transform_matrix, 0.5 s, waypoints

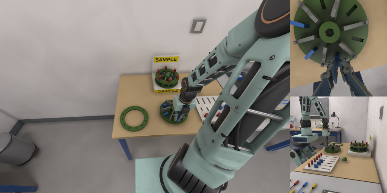R 327 -88 857, 0 0 -100, -2 -100 0, 7. Base. Camera -3 130 1463, 65 -4 -76, -6 -100 0
matrix: 1.000 -0.020 0.000 0.327 -0.020 -1.000 -0.003 -0.088 0.000 0.003 -1.000 0.857; gripper: 0.007
base: 0.000 0.000 0.000

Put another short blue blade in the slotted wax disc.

matrix: 1.000 -0.020 0.000 0.327 -0.020 -1.000 -0.003 -0.088 0.001 0.003 -1.000 0.868; gripper: 0.020
